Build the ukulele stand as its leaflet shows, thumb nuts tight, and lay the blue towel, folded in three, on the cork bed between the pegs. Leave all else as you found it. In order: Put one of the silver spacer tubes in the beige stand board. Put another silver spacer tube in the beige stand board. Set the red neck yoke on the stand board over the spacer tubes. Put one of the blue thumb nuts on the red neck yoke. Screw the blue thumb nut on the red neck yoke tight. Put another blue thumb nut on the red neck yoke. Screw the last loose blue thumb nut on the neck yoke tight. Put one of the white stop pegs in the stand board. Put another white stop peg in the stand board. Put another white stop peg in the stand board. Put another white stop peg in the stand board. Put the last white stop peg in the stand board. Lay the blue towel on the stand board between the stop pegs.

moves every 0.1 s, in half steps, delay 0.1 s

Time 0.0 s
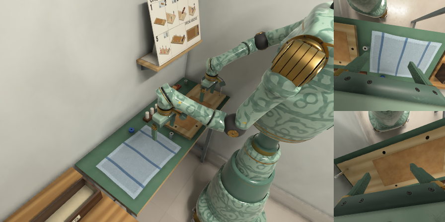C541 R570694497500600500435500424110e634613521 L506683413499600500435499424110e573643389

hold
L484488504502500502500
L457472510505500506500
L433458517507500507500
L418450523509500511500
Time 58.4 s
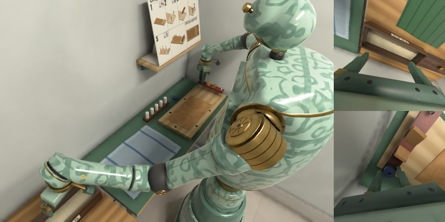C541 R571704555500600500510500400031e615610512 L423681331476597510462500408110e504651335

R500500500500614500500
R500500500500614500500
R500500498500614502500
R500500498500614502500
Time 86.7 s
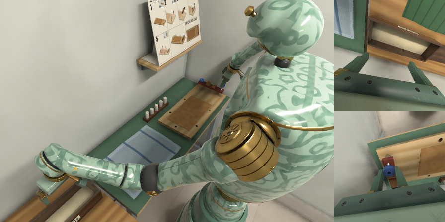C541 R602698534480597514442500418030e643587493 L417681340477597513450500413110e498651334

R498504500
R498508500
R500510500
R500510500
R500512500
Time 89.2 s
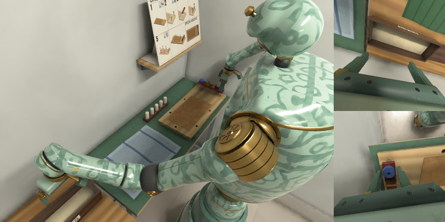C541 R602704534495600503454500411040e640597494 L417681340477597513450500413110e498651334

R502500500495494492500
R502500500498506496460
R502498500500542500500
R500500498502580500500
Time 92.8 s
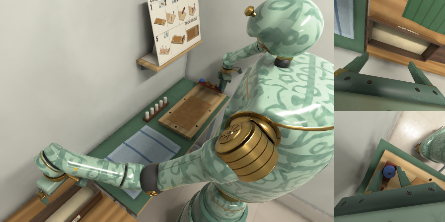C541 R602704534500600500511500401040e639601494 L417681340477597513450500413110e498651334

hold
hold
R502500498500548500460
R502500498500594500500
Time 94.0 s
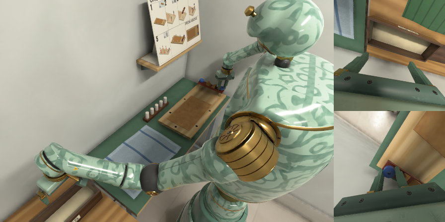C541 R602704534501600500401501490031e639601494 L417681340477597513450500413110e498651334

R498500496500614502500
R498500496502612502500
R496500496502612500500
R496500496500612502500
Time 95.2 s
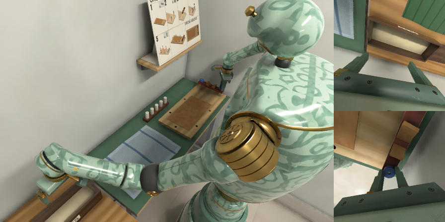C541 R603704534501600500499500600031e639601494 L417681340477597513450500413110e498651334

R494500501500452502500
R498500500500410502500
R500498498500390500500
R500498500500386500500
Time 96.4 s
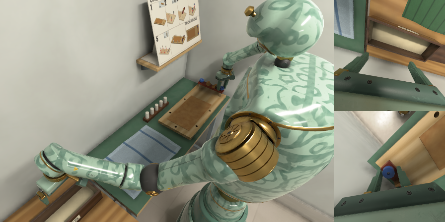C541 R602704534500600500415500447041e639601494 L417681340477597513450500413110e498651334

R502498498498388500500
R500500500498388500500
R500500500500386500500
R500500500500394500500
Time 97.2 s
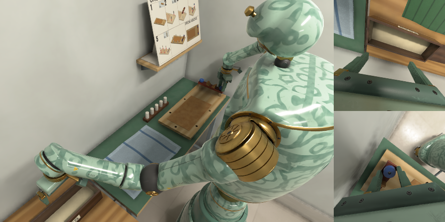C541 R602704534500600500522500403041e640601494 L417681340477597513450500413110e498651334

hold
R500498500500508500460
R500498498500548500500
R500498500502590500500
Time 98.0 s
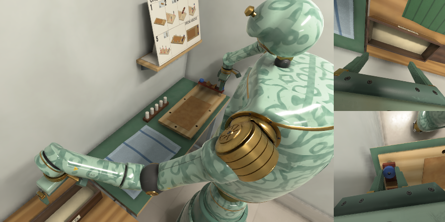C541 R602704534500600500441500419031e639601494 L417681340477597513450500413110e498651334

R498500498502612500500
R498500498502612500500
R498500498502612500500
R498500498502612502500
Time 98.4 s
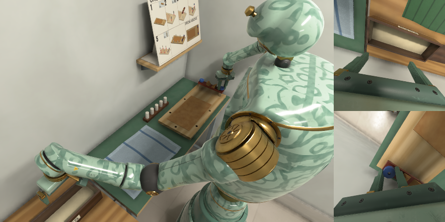C541 R602704534500600500402501480031e639601494 L417681340477597513450500413110e498651334

R498500498500612502500
R498500498500614502500
R496500498500614502500
R496500498502614502500
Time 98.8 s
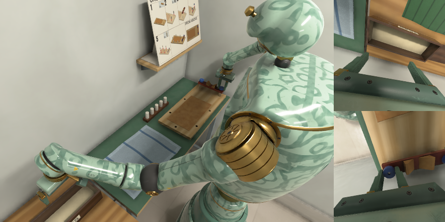C541 R603704534501600500426501567031e639601494 L417681340477597513450500413110e498651334

R496500498502614502500
R496500498502606502500
R496500498502566502500
R496498500502516502510
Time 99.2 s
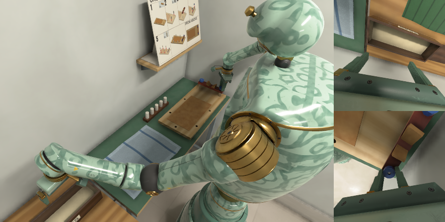C541 R603704534501600500494500600031e639601494 L417681340477597513450500413110e498651334

R496498500500458502509
R498500500500410500500
R500500498500388500500
R500500500500388500500
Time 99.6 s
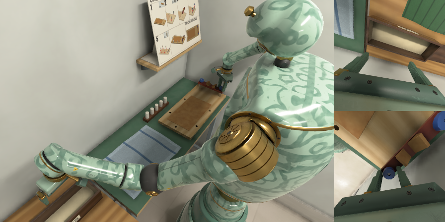C541 R602704534500600500456500590040e639601494 L417681340477597513451500413110e498651334

R500498500500388500500
R500500500500388500500
R500498500500386500500
R502500500500388500500
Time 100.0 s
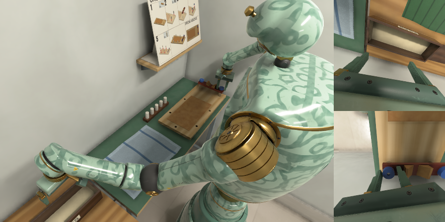C541 R602704534500600501404500528040e639601494 L417681340477597513450500413110e498651334

R502500500500386498500
R500500500498386498500
R500498498498388500500
R500498498500388500500
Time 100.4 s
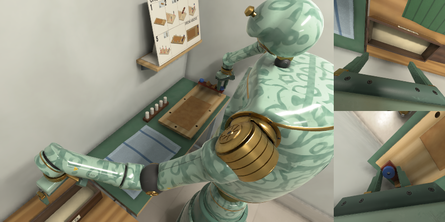C541 R602704534500600500410501456040e639602494 L417681340477597513450500413110e498651334

R500498500500386500500
R500500500500386498500
R502500500500386498500
R502500500500396500500
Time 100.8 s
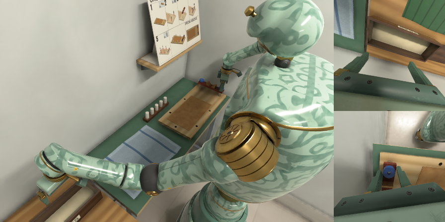C541 R602704534501600500482501402040e640602494 L417681340477597513450500413110e498651334

R500498500500432500500
hold
hold
hold
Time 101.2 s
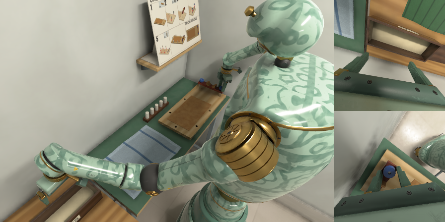C541 R602704534500600501522501403040e640601494 L417681340477597513450500413110e498651334

R502500500500546500460
R502500500500592500500
R500500500500612502500
R500500500500614502500
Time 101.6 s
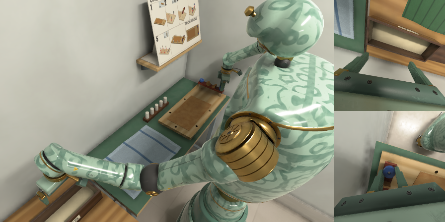C541 R602704534501600500479500402030e640602494 L417681340477597513450500413110e498651334

R500500498500614500500
R500500498500614500500
R500500498502614500500
R500500498502612500500
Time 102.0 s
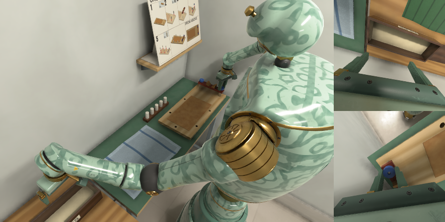C541 R602704534500600500413500451030e640602494 L417681340477597513450500413110e498651334

R500500496500612500500
R498500496500612500500
R498500496500614502500
R498500496500614502500
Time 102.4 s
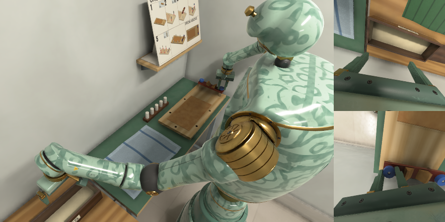C541 R603704534501600500405501531030e640601494 L417681340477597513450500413110e498651334

R496500496500614502500
R496500496502614502500
R496500498502614502500
R494500499502604502500
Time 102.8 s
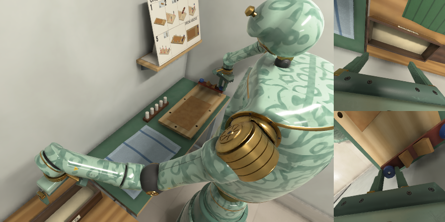C541 R603704534501600500460500592030e640601494 L417681340477597513450500413110e498651334

R494500499502566502500
R494500499500518502510
R494500501500458502500
R496500500500410500500
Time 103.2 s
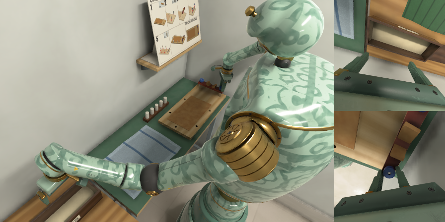C541 R602704534500600500493500600040e640601494 L417681340477597513450500413110e498651334

R500500500500390500500
R502500498500388500500
R502498500500388500500
R500498500498386500500
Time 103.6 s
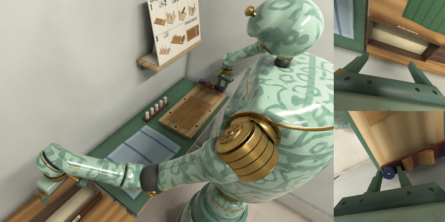C541 R602705534500600501423500564040e639602494 L417681340477597513451500413110e498651334

R500500500498388500500
R500500500500388500500
R500498500500386500500
R500498500500388498500
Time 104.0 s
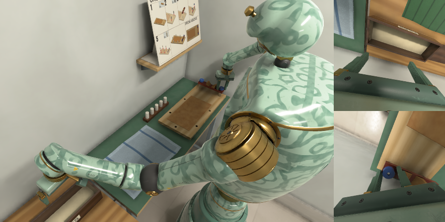C541 R602704534500600500401500486040e640602494 L417681340477597513450500413110e498651334

R500500500500386498500
R500500498500386500500
R502498498498386500500
R502498500500388498500
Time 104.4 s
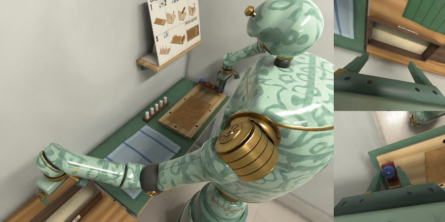C541 R602704534500600500444500417040e640602494 L417681340477597513450500413110e498651334

R500500500500388500500
R500500500498396500500
R500500500500434500500
R500498500500474500500
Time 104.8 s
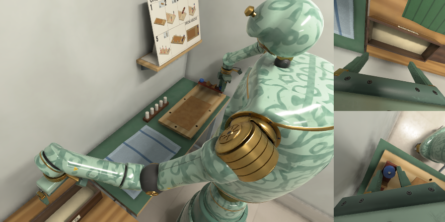C541 R602704534500600500517500401040e640602494 L417681340477597513450500413110e498651334

hold
hold
R502500500502548500460
R502500500502594500500
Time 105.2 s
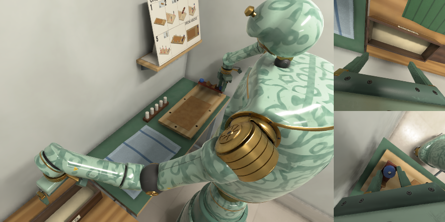C541 R602704534500600500519500402040e640602494 L417681340477597513450500413110e498651334

R500500498500612500500
R500500500500614500500
R500500498500614500500
R500500498500614502500
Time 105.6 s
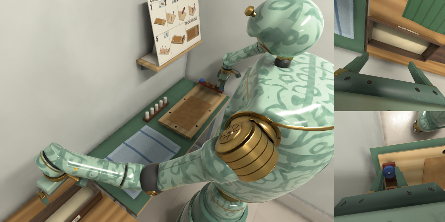C541 R602704534501600500441500419030e640602494 L417681340477597513450500413110e498651334

R500500498502614502500
R500500498502614500500
R498500498500612500500
R498500496500608502500
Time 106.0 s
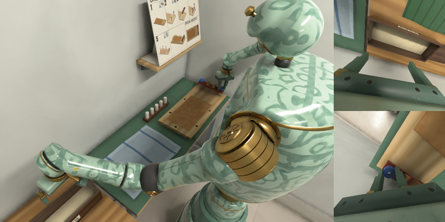C541 R603704534501600500401501490030e640602494 L417681340477597513450500413110e498651334

R498500496500582502500
R498500496500554500500
R496500496500540500500
R496500496500538502500
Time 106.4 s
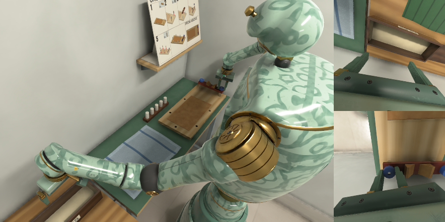C541 R603704534501600500410501543030e640602494 L417681340477597513450500413110e498651334

R496500496500538502500
R496500498502542502500
R496500498502568502500
R496500498502596502500
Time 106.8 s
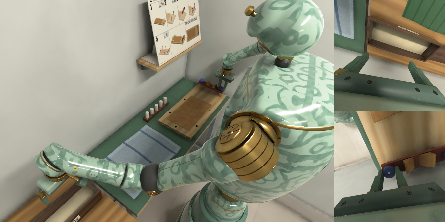C541 R603705534501600500428501570030e640602494 L417681340477597513450500413110e498651334

R496500498502610502500
R494500499502604502500
R494500499502568502500
R494500499502518502510
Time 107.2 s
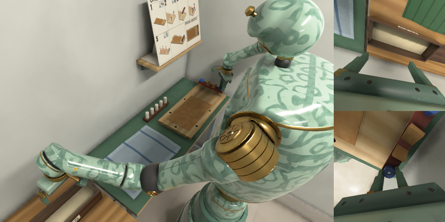C541 R603705534501600499494501600030e640602494 L417681340477597513450500413110e498651334

R494500501502458502500
R498500500502410500500
R502498500500390500500
R502498500500386500500
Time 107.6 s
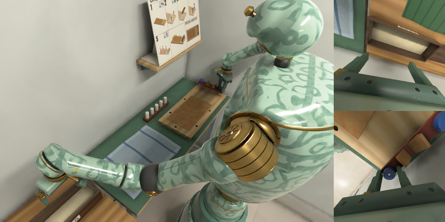C541 R602705534501600500457500590040e639602494 L417681340477597513451500413110e498651334

R500500500500386500500
R500500500498388500500
R500500500498386500500
R500498500500386500500
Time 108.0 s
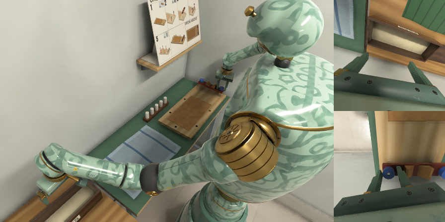C541 R602705534500600500404500528040e640602494 L417681340477597513450500413110e498651334

R502498500500386498500
R502498500500388498500
R500500498500388500500
R500500500500388500500
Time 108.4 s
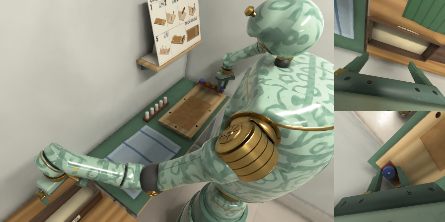C541 R602705534500600500415501447040e640602494 L417681340477597513450500413110e498651334

R500500500500388500500
R500500500498388498500
R500498500498386498500
R500498500500392500500
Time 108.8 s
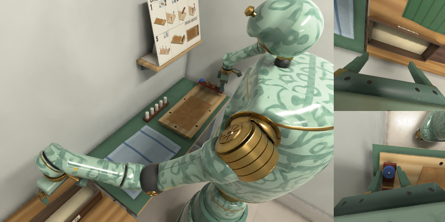C541 R602705534501600500481500402040e640602494 L417681340477597513450500413110e498651334

R502500498500432500500
R500500498500476500500
R500498500
hold
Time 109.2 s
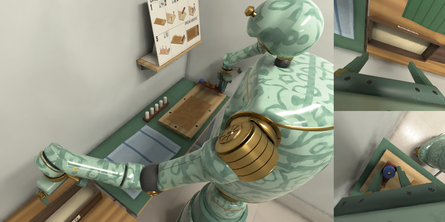C541 R602705534500600500523500403040e640602493 L417681340477597513450500413110e498651334

R500500500500510500460
R502500500500548500500
R500500500502588500500
R500500500502608500500
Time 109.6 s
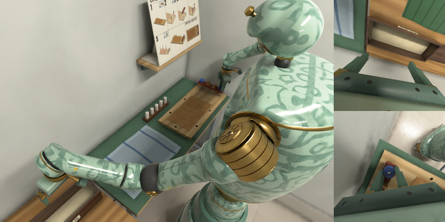C541 R602705534500600500499500400031e640603493 L417681340477597513450500413110e498651334

R500500500502614502500
R500500498502614502500
R500500498502614500500
R500500498500614500500
